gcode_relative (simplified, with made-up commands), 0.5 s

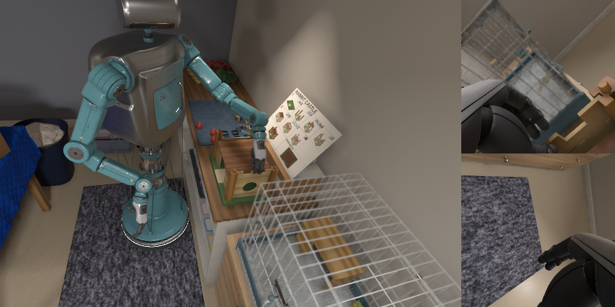R 156 -361 732, -53 -18 -83, 74 -57 -35, 96, tips 15 -12 123, 21 106 124, 4 106 125. L 584 -26 1024, 5 -6 -100, -60 79 -8, 20, tips 16 -29 124, 22 -65 126, 4 -64 125. Base. Camera 678 -838 1774, -20 73 -65, 91 38 15

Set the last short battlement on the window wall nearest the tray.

T2 G91 G1 X-44.0 Y43.4 Z34.5 A0.5 B-0.2 C8.8 S20.1
